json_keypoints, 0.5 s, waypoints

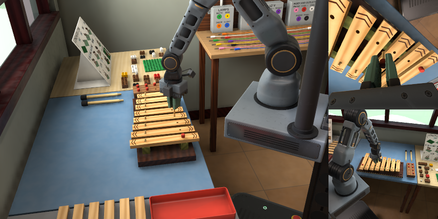R 419 107 137, 0 -1 -100, -100 10 0, 12. Base. Camera -151 1102 805, 45 -73 -52, -86 -50 -5
{"arm": {"points": [419.0, 108.1, 256.9, 435.4, 105.5, 137.0, 403.4, 108.7, 136.9]}, "base": [0.0, 0.0, 0.000]}

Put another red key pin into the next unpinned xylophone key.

{"arm": {"points": [362.6, 164.1, 248.3, 373.4, 163.2, 128.4, 353.3, 165.4, 128.2]}, "base": [-0.1, 0.0, 0.000]}
